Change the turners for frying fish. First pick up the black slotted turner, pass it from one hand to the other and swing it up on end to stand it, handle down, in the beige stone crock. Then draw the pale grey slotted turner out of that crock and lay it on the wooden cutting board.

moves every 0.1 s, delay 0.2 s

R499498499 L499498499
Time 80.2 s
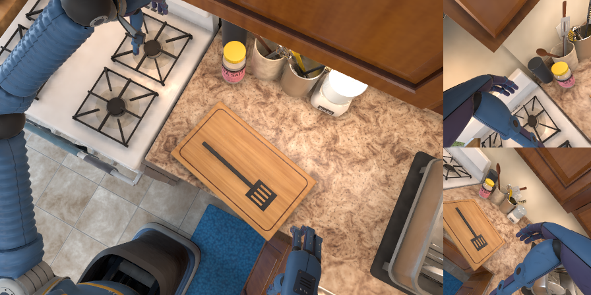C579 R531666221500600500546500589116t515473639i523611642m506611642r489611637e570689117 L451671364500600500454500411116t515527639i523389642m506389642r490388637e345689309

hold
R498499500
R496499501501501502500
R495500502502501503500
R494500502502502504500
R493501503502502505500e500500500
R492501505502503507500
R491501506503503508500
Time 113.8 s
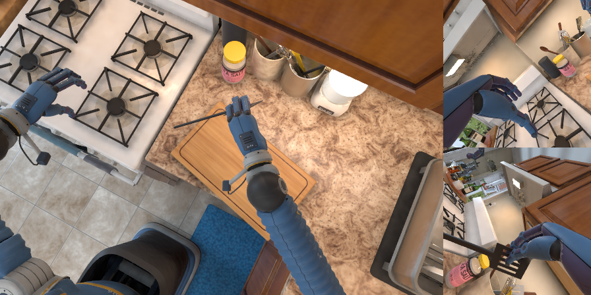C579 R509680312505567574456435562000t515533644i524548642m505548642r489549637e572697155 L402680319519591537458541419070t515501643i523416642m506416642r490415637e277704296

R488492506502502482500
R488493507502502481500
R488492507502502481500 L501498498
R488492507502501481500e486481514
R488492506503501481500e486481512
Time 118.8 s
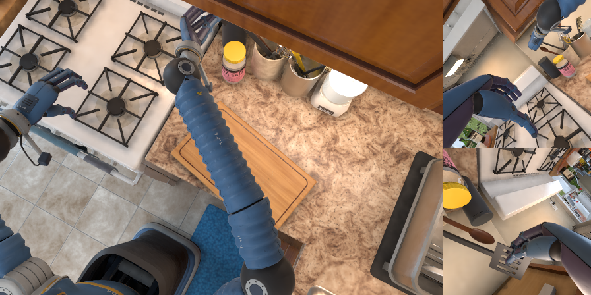C579 R500670376573505569434532568000t515534644i524548642m505548642r489549637e523666210 L402680319519591537458541419070t515501643i523416642m506416642r490415637e278704296

R528524497500498507500
R526527496500499506500i495484492
R522528495501499505500e517519499
R519525495502499503500
R514521494502499502500i498485493
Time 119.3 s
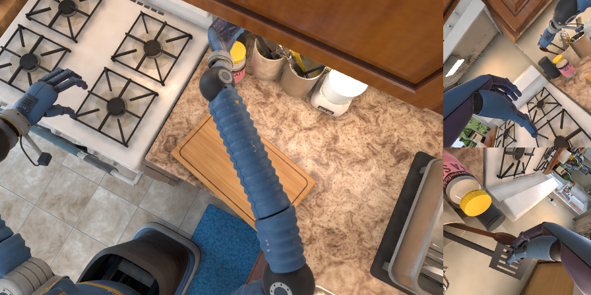C579 R515683374569517571428522566000t515534644i523548642m505548642r489549637e536676207 L402680319519591537458541419070t515501643i523416642m506416642r490415637e278704296

R508517494502499501500
R505512495
R503508496502500500500
hold
hold
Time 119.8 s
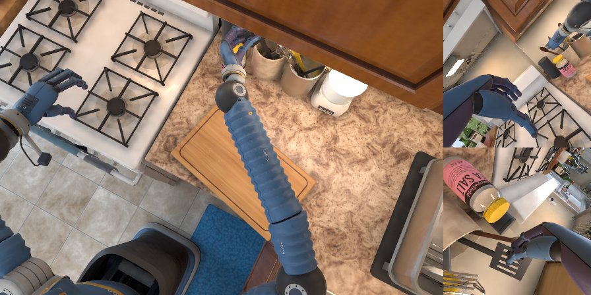C579 R522695372567517572426517565000t514534644i522549642m505548642r489549637e544683204 L402680319519591537458541419070t515501643i523416642m506416642r490415637e278704296

R500498498
hold
hold
Rt501516498i498490495m500496498r500499500
R501498498t500504500i500497499m500499500
Rt500499500i500501500m500501500r500501500
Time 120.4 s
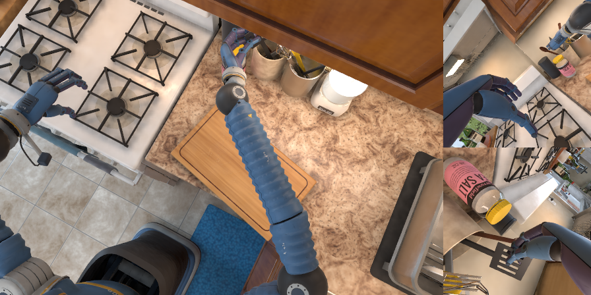C579 R522696372567516572426516565000t514534644i522549642m505548642r489549637e545684203 L402680319519591537458541419070t515501643i523416642m506416642r490415637e278704296

hold
Rt500499500i499501500m500501500r500501500
Rr500502500
Rt500496500i500503499m500504499r500504500
Rt500492500i500508499m500508499r500508500
Rt500489500i501510499m500510500r500510500
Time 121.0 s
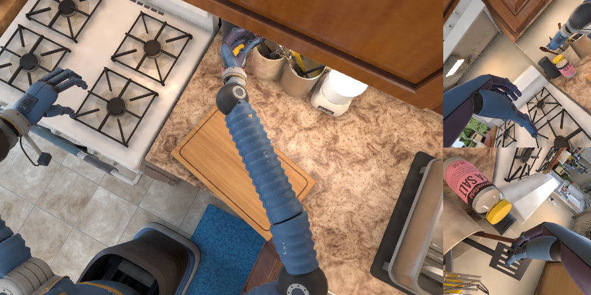C579 R522696372567516572426516565004t515532644i522551643m506550642r489550637e545684203 L402680319519591537458541419070t515501643i523416642m506416642r490415637e278704296

Rt500488500i501511500m500511501r500511500
Rt500491500m500508500r500508500
Rm500505500
hold
hold
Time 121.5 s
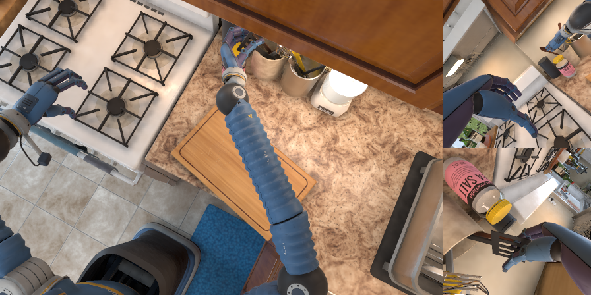C579 R522696372567516572426516565031t515519644i523565642m506564642r489565637e545684203 L402680319519591537458541419070t515501643i523416642m506416642r490415637e278704296

R499498498
R495498495
R489497492
R481495487e496495501
R476491485501500502500
R479483484502502505500
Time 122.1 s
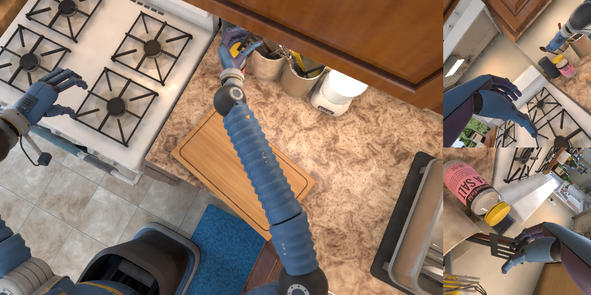C579 R519695370567516572426516565033t515518644i523565642m506566642r489566637e545683202 L402680319519591537458541419070t515501643i523416642m506416642r490415637e278704296

R487475486504504508500
R498467489506506511500
R509465493507507513500e499500501
R522469498506508514500
R534476503506508513500
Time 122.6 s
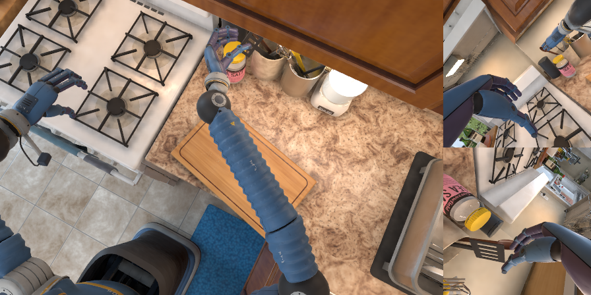C579 R512684364569520569429502571033t515518644i523565642m506566642r489566637e545681201 L402680319519591537458541419070t515501643i523416642m506416642r490415637e278704296

R544485507506508512500
R551490510505508511500e503515508
R552493512505508511500e500512509
R551493514505508511500
R550495515505508510500
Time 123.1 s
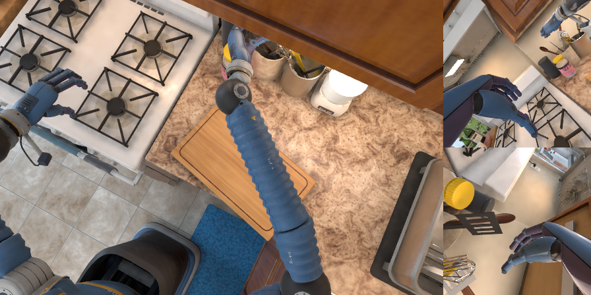C579 R530676366573529562441481579033t515518644i523565642m506566642r489566637e547685201 L402680319519591537458541419070t515501643i523416642m506416642r490415637e278704296

R549499517504508510500
R546501518504508510500
R538503517502509510500e483510525
R520508514498510509500e476503529
R502514512494510509500e471500530
